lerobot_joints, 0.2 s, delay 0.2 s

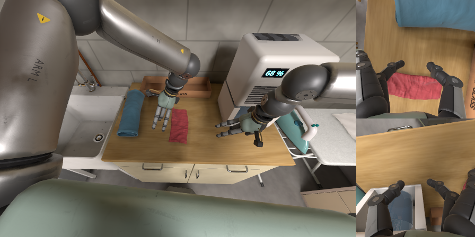R joints 124 53 -123 136 -71 2 76, 420 -248 123, 15 0 -99, -4 100 0, 48, tips 0 -34 145, 23 102 129, 0 32 147, -23 103 129. L joints 121 1 -132 97 -74 29 -2, 503 140 120, -6 42 -91, 99 13 -1, 48, tips 0 34 145, 23 -100 132, 0 -32 147, -23 -103 129. Torso joints 779. Base. Head 6 54. Camera 128 5 597, 59 6 -81, 10 -100 0
{"right_j1.pos": 124.5, "right_j2.pos": 53.4, "right_j3.pos": -123.4, "right_j4.pos": 135.9, "right_j5.pos": -70.8, "right_j6.pos": 2.1, "right_j7.pos": 76.2, "right_grip.pos": 38, "right_thumb_x.pos": 0.0, "right_thumb_y.pos": -33.6, "right_thumb_z.pos": 144.5, "right_index_x.pos": 23.0, "right_index_y.pos": 102.3, "right_index_z.pos": 128.9, "right_middle_x.pos": 0.0, "right_middle_y.pos": 32.2, "right_middle_z.pos": 146.7, "right_ring_x.pos": -23.0, "right_ring_y.pos": 102.7, "right_ring_z.pos": 129.1, "left_j1.pos": 121.2, "left_j2.pos": 1.0, "left_j3.pos": -132.3, "left_j4.pos": 96.7, "left_j5.pos": -73.6, "left_j6.pos": 29.0, "left_j7.pos": -1.6, "left_grip.pos": 38, "left_thumb_x.pos": 0.0, "left_thumb_y.pos": 33.9, "left_thumb_z.pos": 145.1, "left_index_x.pos": 23.0, "left_index_y.pos": -99.6, "left_index_z.pos": 131.9, "left_middle_x.pos": 0.0, "left_middle_y.pos": -31.9, "left_middle_z.pos": 146.5, "left_ring_x.pos": -23.0, "left_ring_y.pos": -102.6, "left_ring_z.pos": 129.0, "t1.pos": 779.2, "forward.pos": 0.0, "left.pos": 0.0, "turn_left.pos": 0.0, "pan.pos": 5.6, "tilt.pos": 53.6}

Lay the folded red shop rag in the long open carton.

{"right_j1.pos": 124.5, "right_j2.pos": 53.9, "right_j3.pos": -123.6, "right_j4.pos": 135.8, "right_j5.pos": -70.8, "right_j6.pos": 2.0, "right_j7.pos": 75.7, "right_grip.pos": 39, "right_thumb_x.pos": 0.0, "right_thumb_y.pos": -34.3, "right_thumb_z.pos": 144.6, "right_index_x.pos": 23.0, "right_index_y.pos": 102.3, "right_index_z.pos": 129.2, "right_middle_x.pos": 0.0, "right_middle_y.pos": 33.2, "right_middle_z.pos": 146.8, "right_ring_x.pos": -23.0, "right_ring_y.pos": 102.8, "right_ring_z.pos": 129.0, "left_j1.pos": 121.1, "left_j2.pos": 0.7, "left_j3.pos": -132.3, "left_j4.pos": 96.5, "left_j5.pos": -73.7, "left_j6.pos": 29.1, "left_j7.pos": -1.5, "left_grip.pos": 38, "left_thumb_x.pos": 0.0, "left_thumb_y.pos": 33.8, "left_thumb_z.pos": 144.8, "left_index_x.pos": 23.0, "left_index_y.pos": -103.6, "left_index_z.pos": 128.9, "left_middle_x.pos": 0.0, "left_middle_y.pos": -32.5, "left_middle_z.pos": 146.4, "left_ring_x.pos": -23.0, "left_ring_y.pos": -102.2, "left_ring_z.pos": 129.4, "t1.pos": 779.2, "forward.pos": 3.3, "left.pos": -30.3, "turn_left.pos": -3.6, "pan.pos": 5.6, "tilt.pos": 53.6}
